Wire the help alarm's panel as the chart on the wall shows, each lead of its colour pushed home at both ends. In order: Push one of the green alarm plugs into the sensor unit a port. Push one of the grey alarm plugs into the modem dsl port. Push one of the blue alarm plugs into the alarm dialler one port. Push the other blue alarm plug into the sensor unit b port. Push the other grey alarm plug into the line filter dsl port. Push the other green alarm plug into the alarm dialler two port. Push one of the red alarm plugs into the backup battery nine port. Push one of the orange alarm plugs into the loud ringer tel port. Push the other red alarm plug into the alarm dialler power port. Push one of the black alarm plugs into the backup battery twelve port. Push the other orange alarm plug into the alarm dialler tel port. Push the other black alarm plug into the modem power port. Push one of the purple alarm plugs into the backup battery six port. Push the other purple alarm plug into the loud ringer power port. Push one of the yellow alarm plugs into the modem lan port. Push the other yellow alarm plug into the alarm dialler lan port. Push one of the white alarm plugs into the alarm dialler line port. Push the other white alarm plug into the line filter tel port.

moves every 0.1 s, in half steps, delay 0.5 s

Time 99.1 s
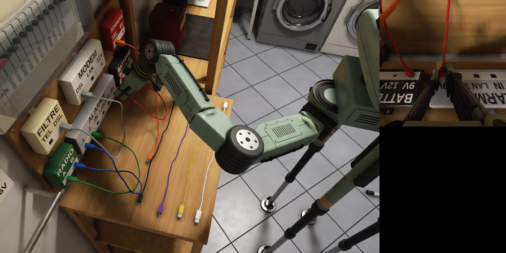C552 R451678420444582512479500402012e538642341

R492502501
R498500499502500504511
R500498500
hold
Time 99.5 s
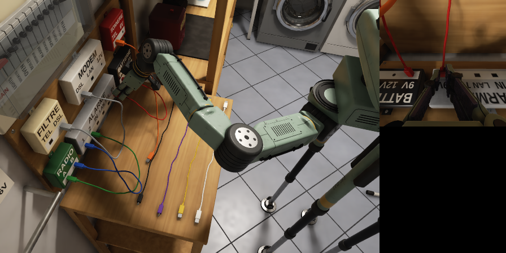C552 R450678421445583512479500402012e538641343

R500500500
R501500498
R507492498
R517480496
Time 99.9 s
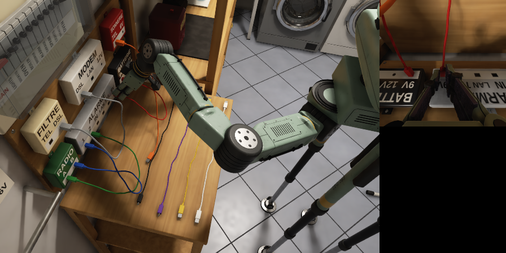C552 R450678421444582512479500402014e538641342

R532464493
R547446490e524468481
R563422487e533454478
R571404486e536454478
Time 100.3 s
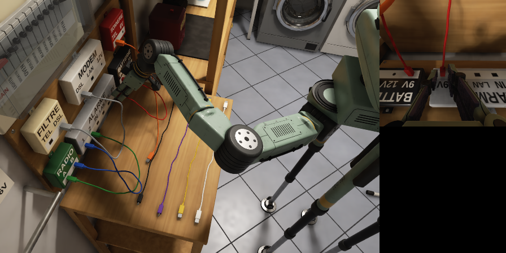C552 R450678421444582512479500402023e538641342

R575396484e525476482
R577394486498502499500
R579400495500514497500
R582416508500526497500
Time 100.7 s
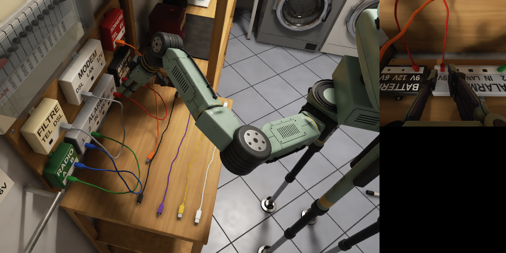C552 R458669419443581512479500402023e541638339

R569470529498546499500
R548534545498560499500e488558480
R531582557500568497500e476588482
R524606559501570498500e472600490
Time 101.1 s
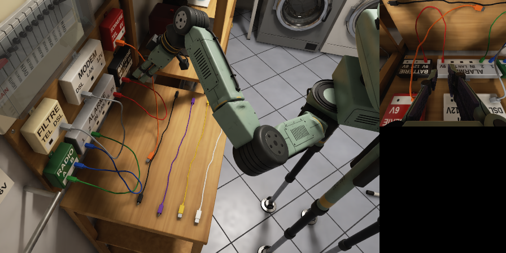C552 R474647416443581513478500403023e548631334

R524620562501570498500e470610499
R521620556500568500500e472608508
R521624559500570500500e473608517
R520620558500566500500e474600528
